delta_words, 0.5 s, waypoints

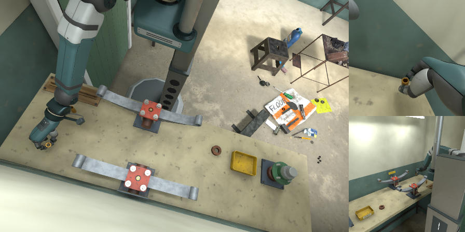R -352 781 151, -12 94 -32, -67 -31 -68, 5, tips 15 32 124, 16 59 125, 7 45 63. Base. Camera 866, 19 91 37, 98 -21 0

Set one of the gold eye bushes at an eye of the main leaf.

R left 4 down 18 away 2 tipnear 16 cw 20 tipright 22 close 5t500507500i501494500m499499511 B500500500
